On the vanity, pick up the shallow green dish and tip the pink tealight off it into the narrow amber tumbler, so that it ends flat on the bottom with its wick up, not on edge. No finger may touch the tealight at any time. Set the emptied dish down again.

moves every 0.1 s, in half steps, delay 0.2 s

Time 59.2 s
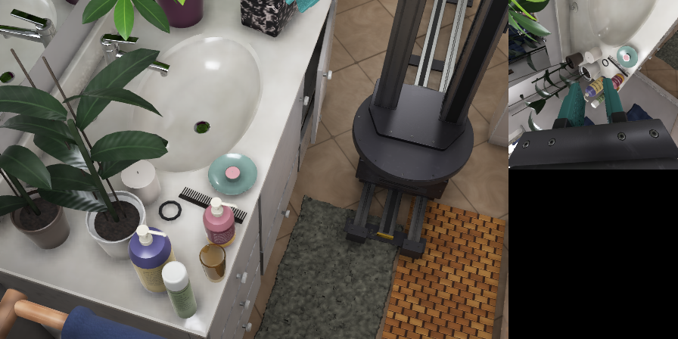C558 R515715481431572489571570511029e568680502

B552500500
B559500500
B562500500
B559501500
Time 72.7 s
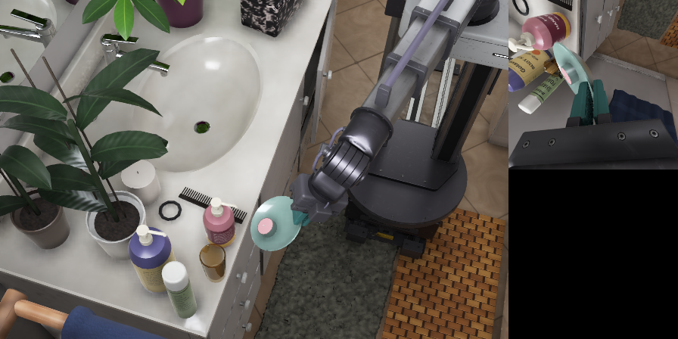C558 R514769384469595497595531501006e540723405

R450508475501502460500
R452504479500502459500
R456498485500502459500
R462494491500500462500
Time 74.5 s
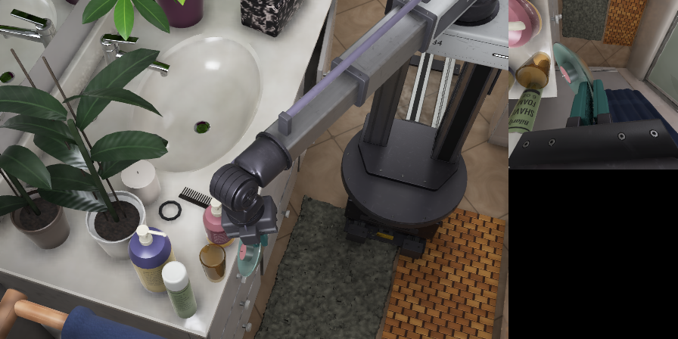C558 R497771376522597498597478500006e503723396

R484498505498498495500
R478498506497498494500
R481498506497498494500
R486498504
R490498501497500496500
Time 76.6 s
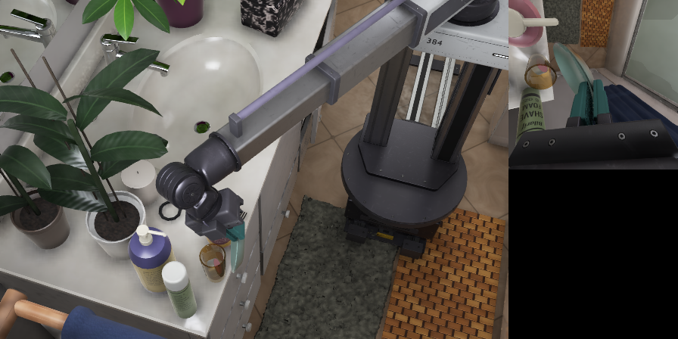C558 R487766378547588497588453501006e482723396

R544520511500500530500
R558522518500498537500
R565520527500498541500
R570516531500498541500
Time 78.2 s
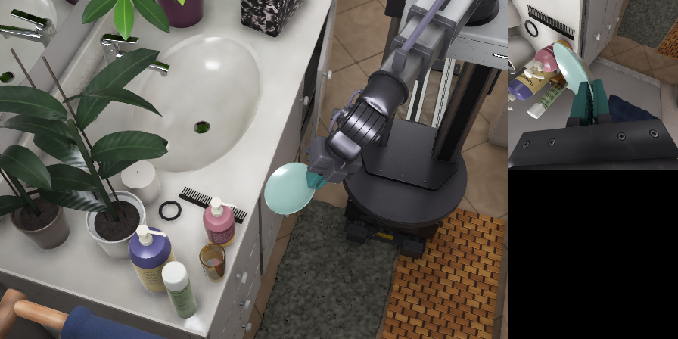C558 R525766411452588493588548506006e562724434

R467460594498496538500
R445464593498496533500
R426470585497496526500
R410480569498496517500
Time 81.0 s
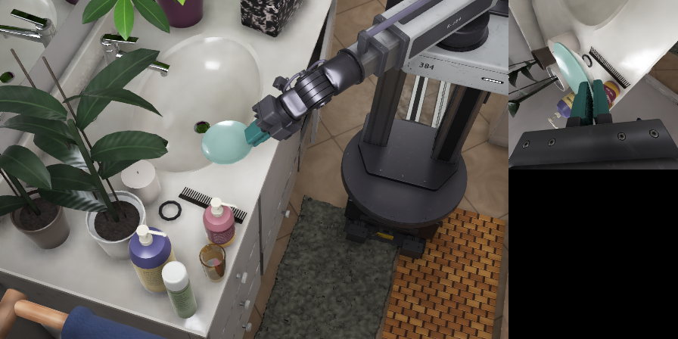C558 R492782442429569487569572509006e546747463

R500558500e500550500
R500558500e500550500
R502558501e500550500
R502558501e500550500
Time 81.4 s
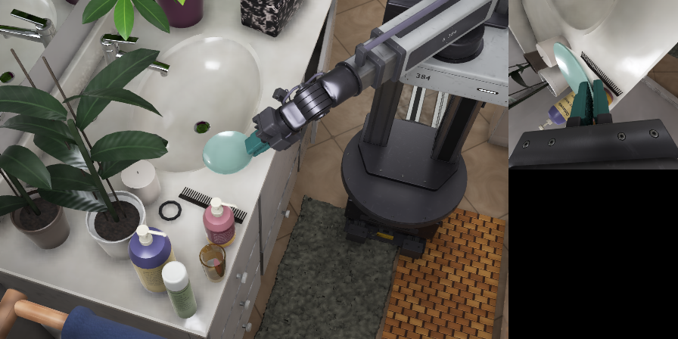C558 R492792442429569487569572509006e546757463

R500558500e500550500
R500556500e498550499
R500556500e500550500
R500554500e500550500
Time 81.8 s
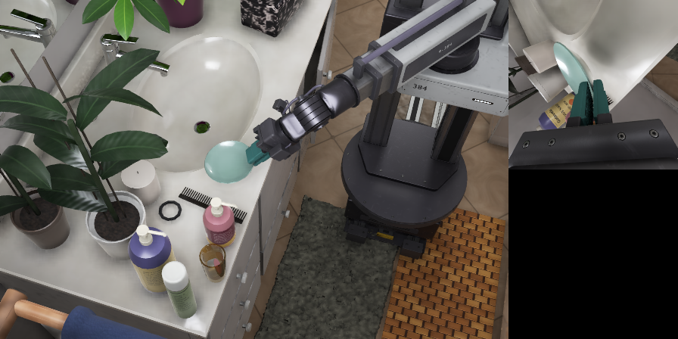C558 R492800442429569487569572509006e546767463

R500548500e502550501
R500540500e504544500
R500526500e502528501
hold
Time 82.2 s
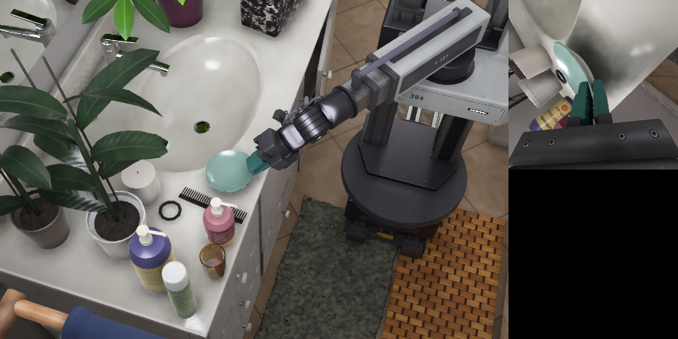C558 R492810442428568487567573509006e547776463

hold
hold
hold
R500502500501500498522
hold
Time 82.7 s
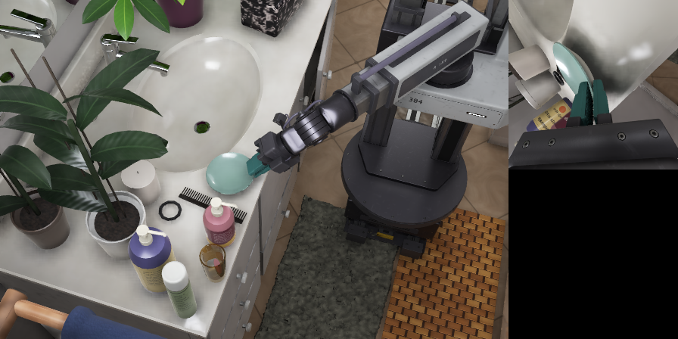C558 R492811442428568487567574509006e547778463

hold
hold
hold
hold
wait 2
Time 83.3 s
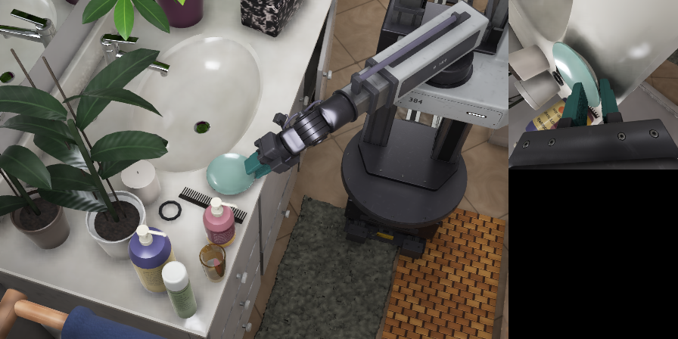C558 R492811442428568487567573509028e547778463

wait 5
R505500498
R510500499
R520500497
R530500496
R544500494
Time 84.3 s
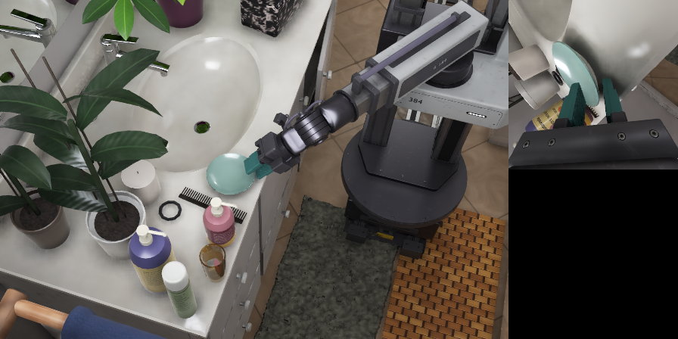C558 R493811441428568487567573509028e548778463

R554500493
R559500491
R558500490
R547500494
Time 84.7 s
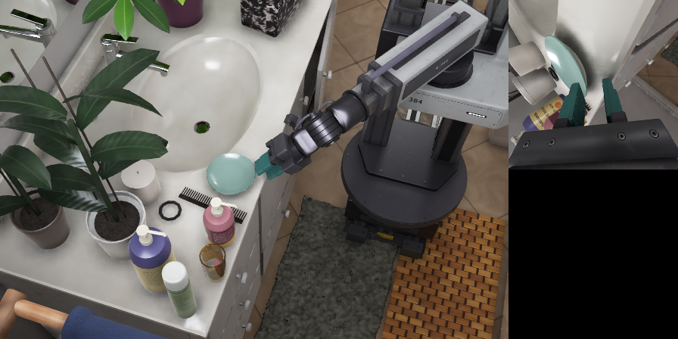C558 R503811440428568487567573509028e557778463

R531500497
R515500497
R505500498
hold
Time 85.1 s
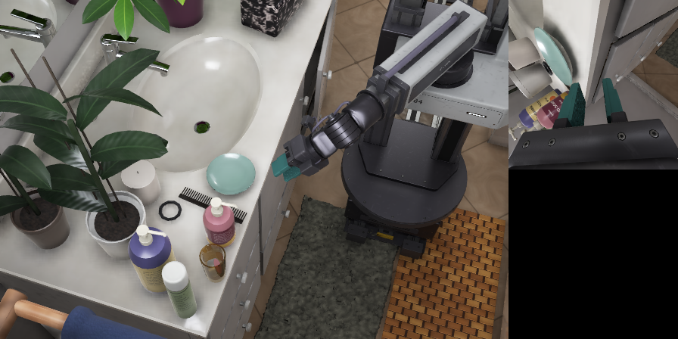C558 R510811439428568487567573509028e563778463

hold
hold
R496498491505496503538
R488498480513490505500
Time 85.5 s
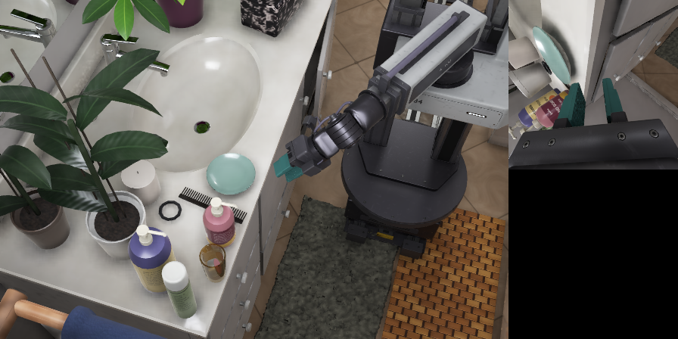C558 R510811439428568487567573509028e563778463

R479494459527482508500
R470492443541476513500
R463486421554468518500
R459482407562466520500
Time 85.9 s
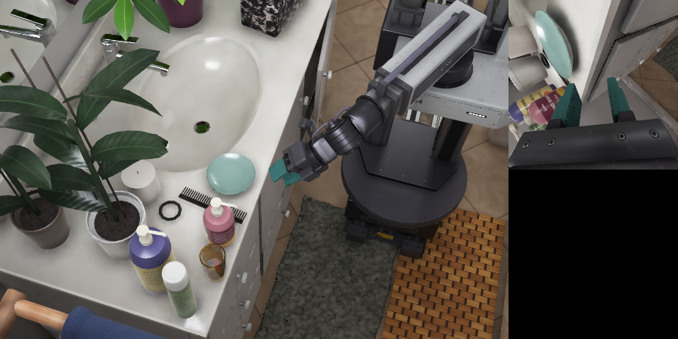C558 R505810431425565491560573532053e560778455

R462478395566464520500
R466474390566464520500
R473470387568466521500
R477466383567468523500
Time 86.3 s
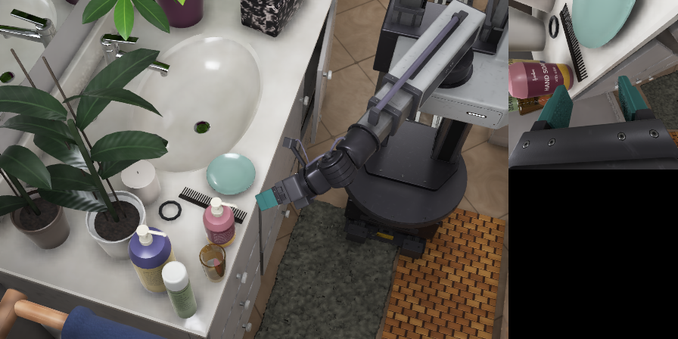C558 R498805411418557500538556573066e554778434

R484464379565470522500
R490464381564472521500
R497464389557476520500
R502468405549482518500
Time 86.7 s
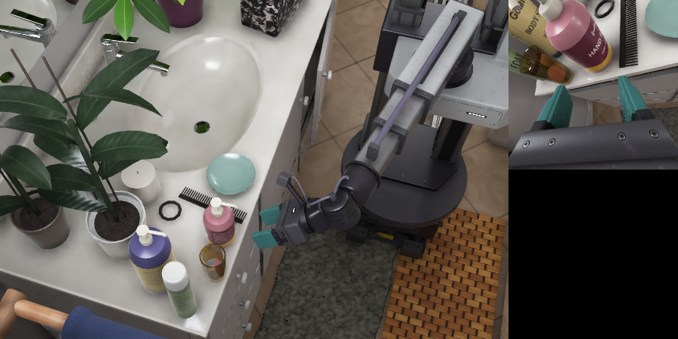C558 R496800391411545505518526595066e552778410

R502476433534488512500
R502484455521494507500
R500492479509496505500
R502496492504498502500
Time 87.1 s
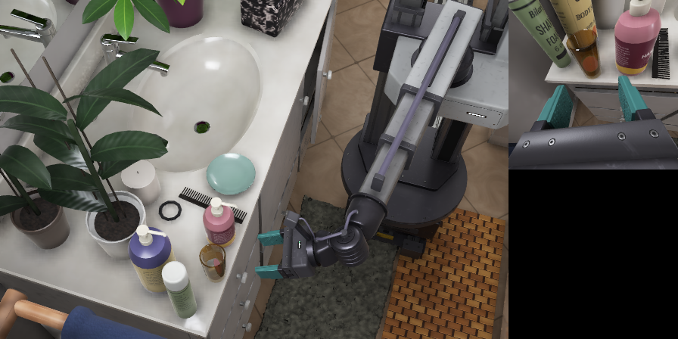C558 R496795376407535507508501600066e553778395

hold
R500500500
hold
hold
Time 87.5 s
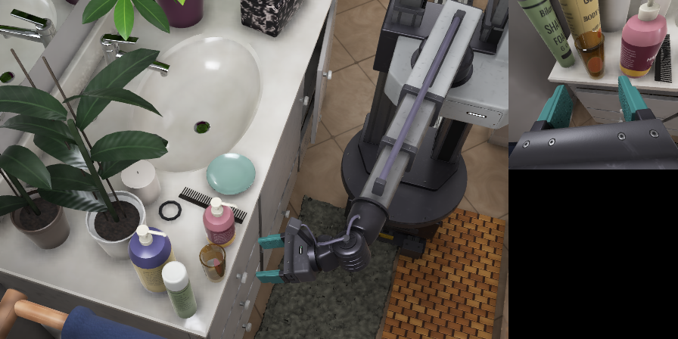C558 R496794375406534507507500600066e554778394

hold
R500510500e500510500
R500526500e500526500
R500540500e500542500
R500544500e500544500
R500532500e500534500
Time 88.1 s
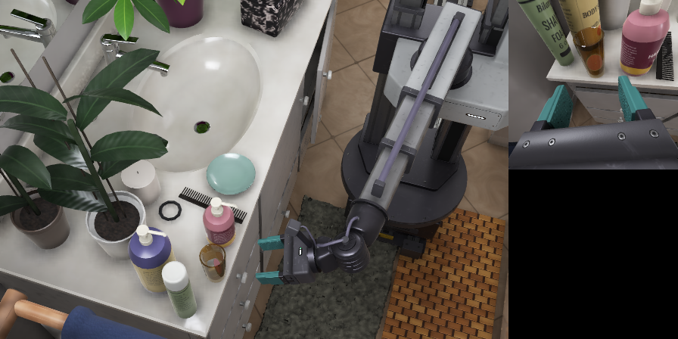C558 R496800375406534507507500600066e553782394

hold
hold
hold
R483500502
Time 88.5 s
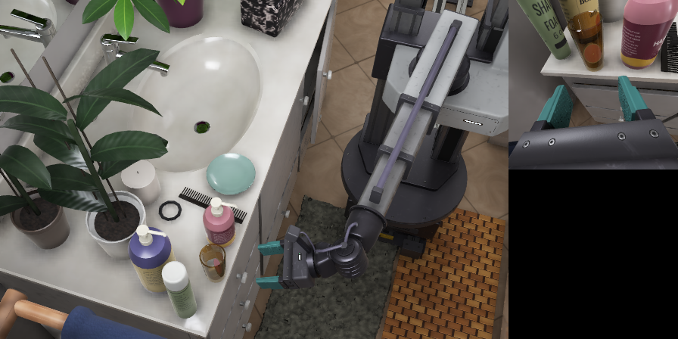C558 R496802375406534507507500600066e553786394

R464500503
R439500503
R425500504
R414500508
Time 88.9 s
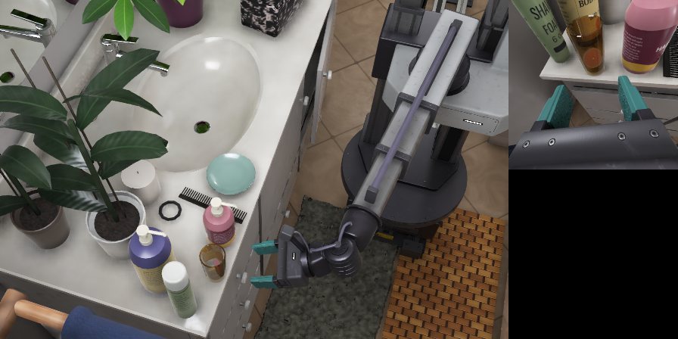C558 R490802376406534507507500600066e548786394

R412500507
R419500506
R429500505
R450500504
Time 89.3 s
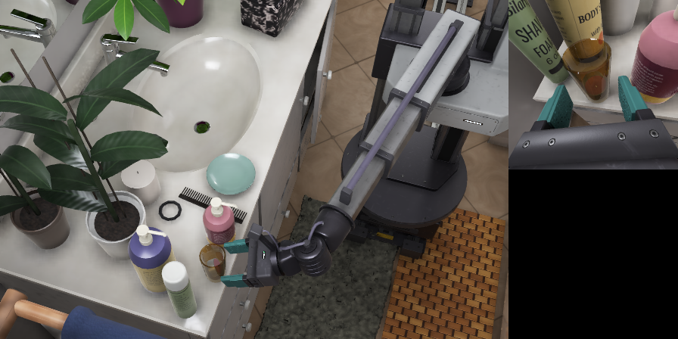C558 R474803377406534507507500600066e534786394

R470500502
R486500501
hold
hold
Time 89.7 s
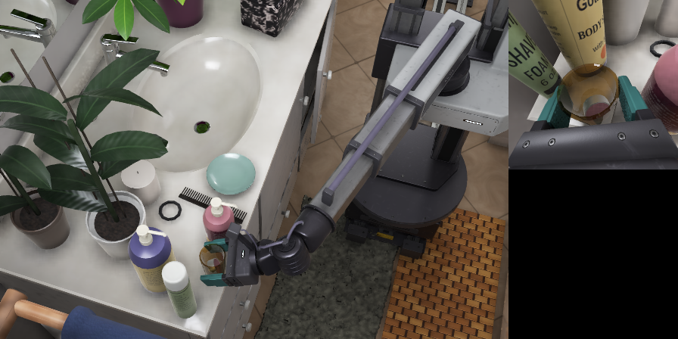C558 R466803377406535507507500600066e527786394

hold
R500500500500500500494
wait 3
R500500500500500500494
hold
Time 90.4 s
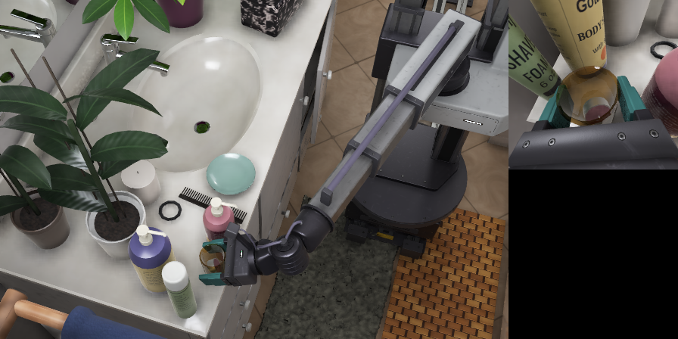C558 R466803377406534507507500600060e527786394

R500500500500500500494
hold
hold
hold
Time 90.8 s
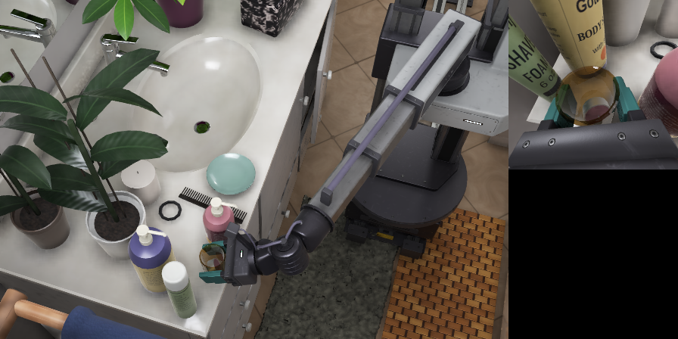C558 R466802377406534507507500600053e527786394

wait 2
R500496500
R500486500e500486500
R500470500e500472500
R500454500e500458500
R500440500e503450499
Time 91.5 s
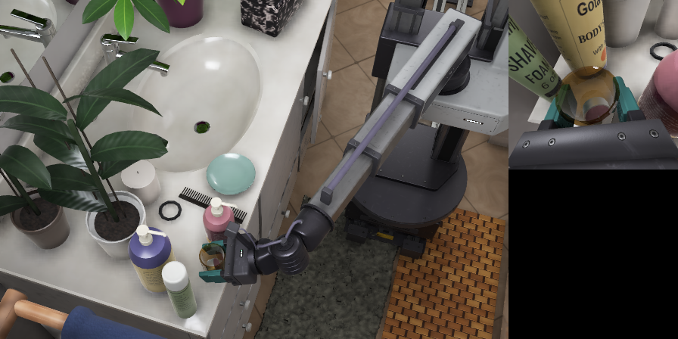C558 R466800377406534507507500600053e527783394

R500434500e503450499
R500436500e503450499
R500440500499500497500e502450501
R500444500e500450500
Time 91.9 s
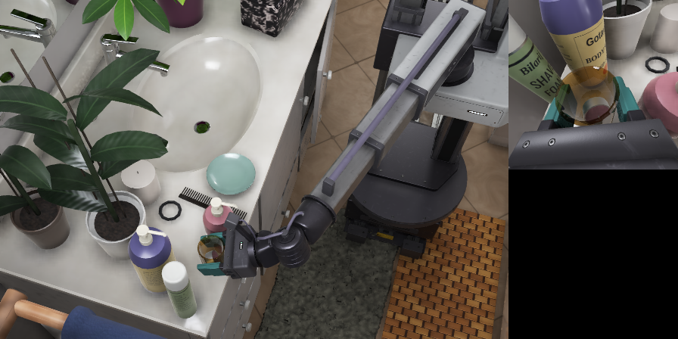C558 R466789377406533507507500600053e527773394

R500442500e500450500
R500444500e500450500
R500450500e500450500
R500464500e498458499
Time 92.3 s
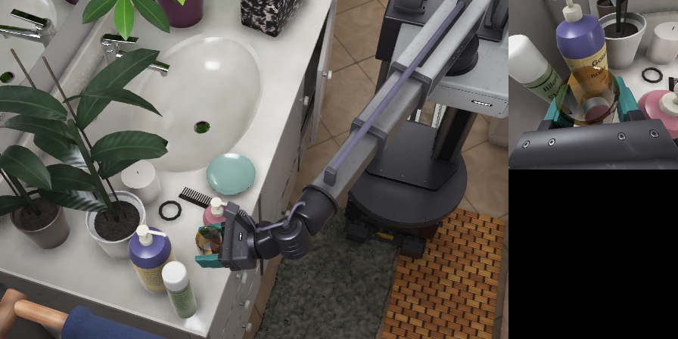C558 R466778377406533507507500600053e527763394

hold
hold
hold
hold
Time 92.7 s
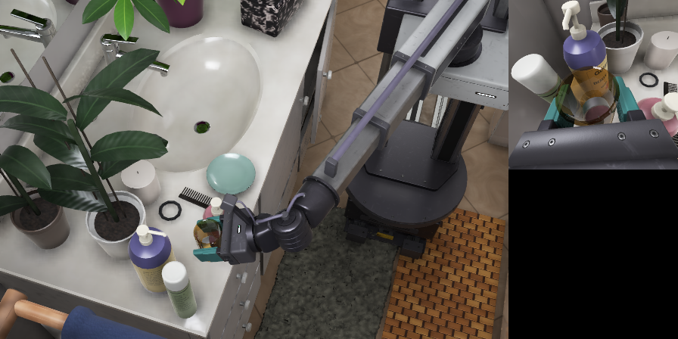C558 R466775377406534507507500600053e527758394

hold
R522500498
R547500498
R580500496
R598500496
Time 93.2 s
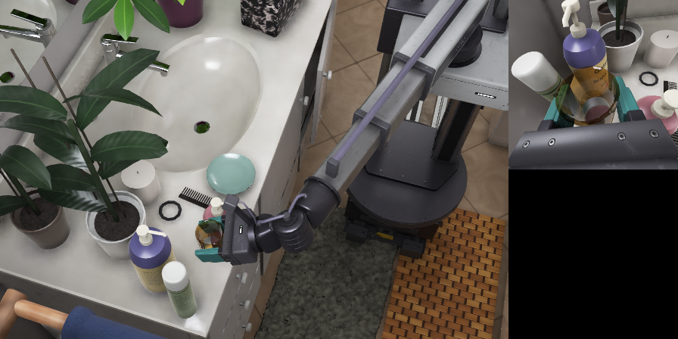C558 R470775377406534506507500600053e530758394

R605504500499502497500
R598508512498506495500
R571522525492514486500
R545536534487520477500
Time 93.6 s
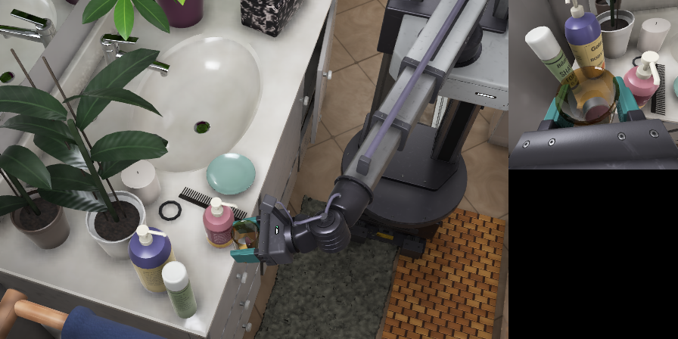C558 R489775377407536507508501600053e547758395

R528546540486524472500
R522548546485526469500
R522546548484528471500
R522546551484528471500
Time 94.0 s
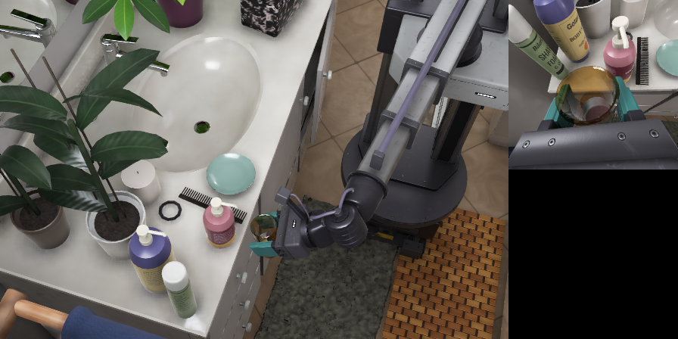C558 R496783385415551516523507597053e550758398

R522544551484526471500
R522542551484526471500
R522540548484526471500
R522538548484526471500
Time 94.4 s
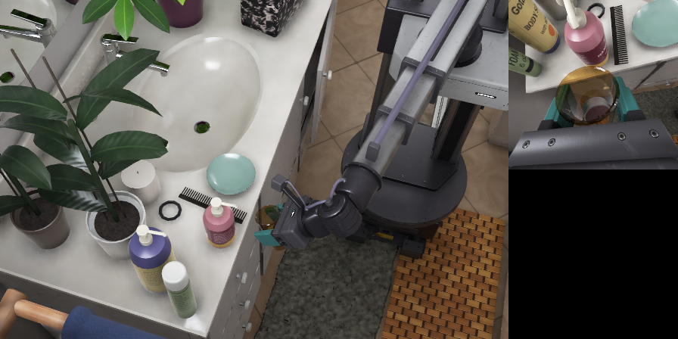C558 R500791395430568524541511590053e547758404

R522536548484526471500
R524534547484526471500
R524530547484526471500
R522528546484524471500
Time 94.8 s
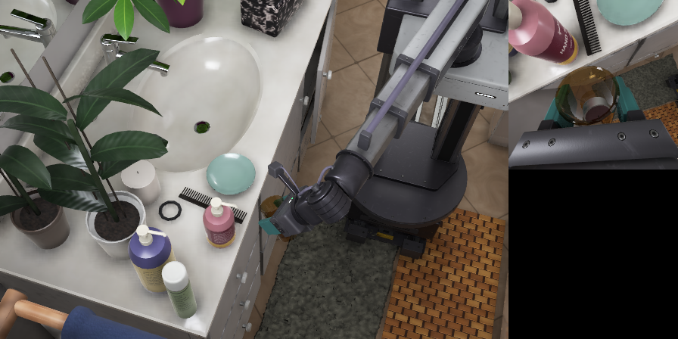C558 R504798404449582526558511580053e544758411

R522526546484526471500
R521524546484526471500
R515520544486526472500
R503518540486524472500
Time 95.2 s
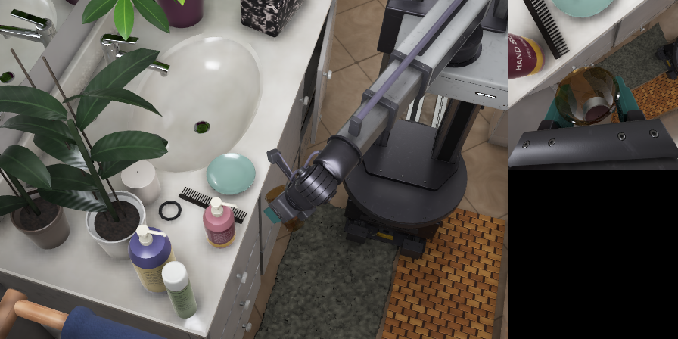C558 R509803413470593523573506568053e539758421

R472516539480516473500
R440512543477508476500
R416508541475502479500
R413504534476500482500
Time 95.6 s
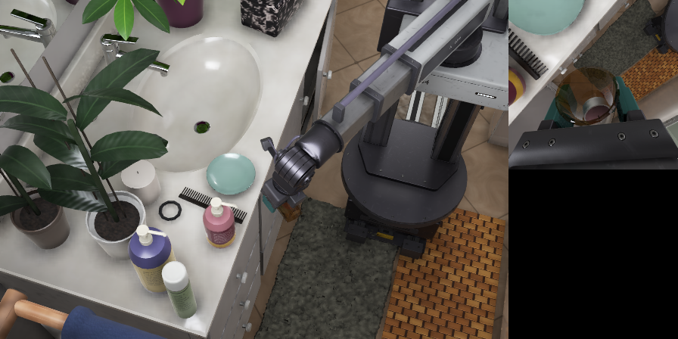C558 R503806422492599512581500559053e528758431

R428504524480500487500
R450502516488500493500
R476500507495500497500
hold
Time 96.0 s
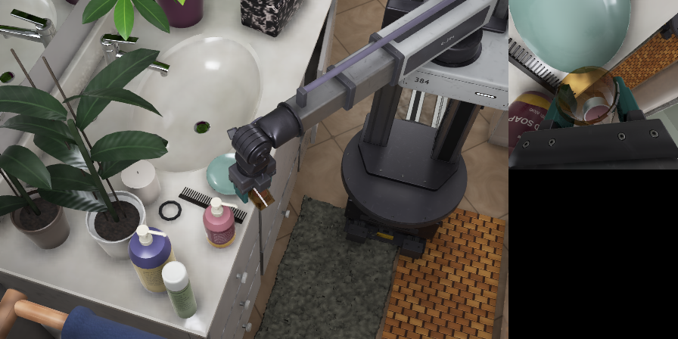C558 R491807426500600501581500559053e511758440

hold
hold
R503494499472500480500
R501482498445500459500
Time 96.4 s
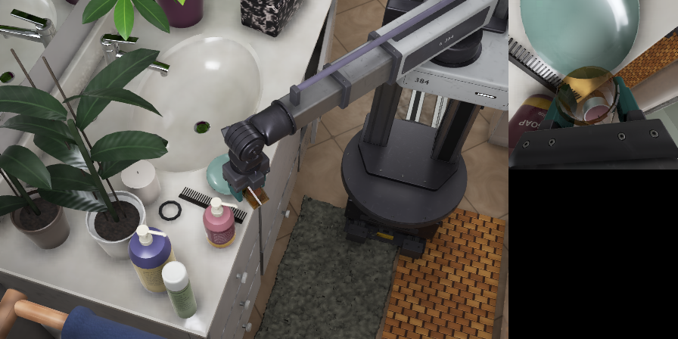C558 R490807426500600500581500559053e510758441

R498460504425500445500
R495448504431500451500
R499482502476500485500
R502526496531500522500
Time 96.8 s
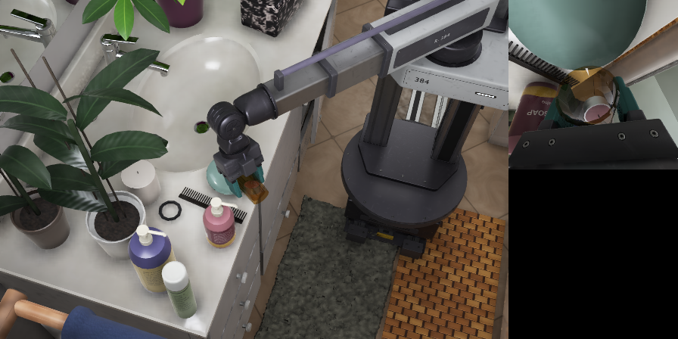C558 R489800427529586459581500559053e498758456

R505548496569500549500
R500534500575500555500
R498514504558500543500
R497502501537500529500
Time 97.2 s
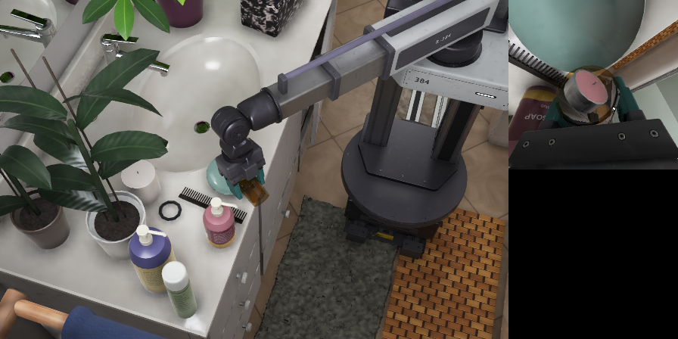C558 R490806426507599491581500559053e507758444

R497498501517500514500
R500498500
hold
hold
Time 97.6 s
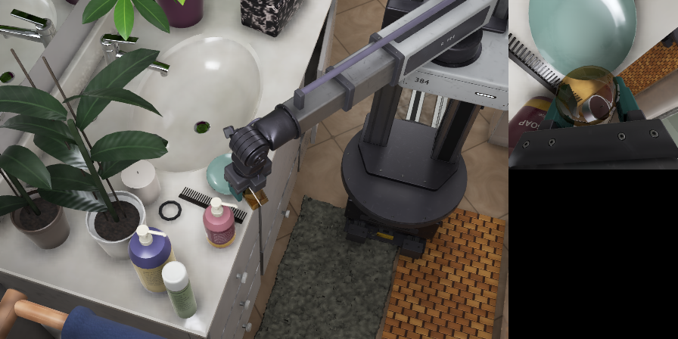C558 R489807427494599508581500559053e512758438

hold
R500500504504496500500
R500498509509492500500
R498496517515484501500
R497494521521478503500
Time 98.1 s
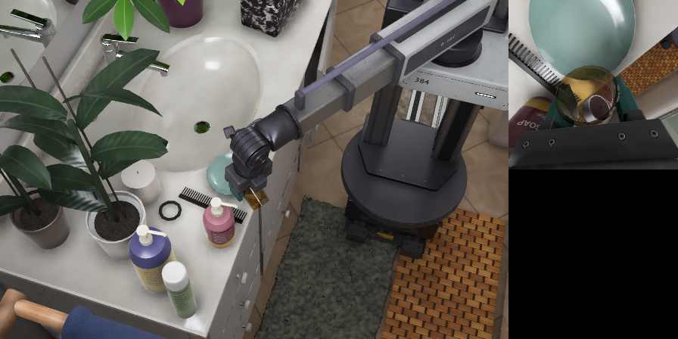C558 R489806428493599512579498562053e513758437

R497492526526472503500
R496488528528470504500
R495486529528470504500
R496484528529472505500
